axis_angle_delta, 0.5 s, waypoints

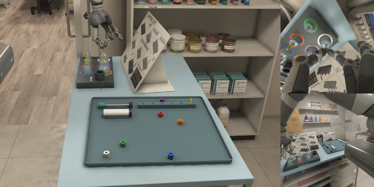R 498 556 120, 14 0 -99, 66 75 9, 1, tips 0 -15 175, 30 96 176, 0 9 178, -30 103 174. Base. Camera 546 -1118 703, 8 88 -46, 100 -7 3

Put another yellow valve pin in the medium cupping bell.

position: 0.0 0.0 -0.9; rotation: 0.45 -0.89 0.08 0.1; gripper: 0.0; thumb: 0.0 0.6 -0.2; index: 0.0 0.0 0.0; middle: 0.0 -1.2 -0.5; ring: 0.0 0.5 -0.3
base: 0.0 0.0 0.0
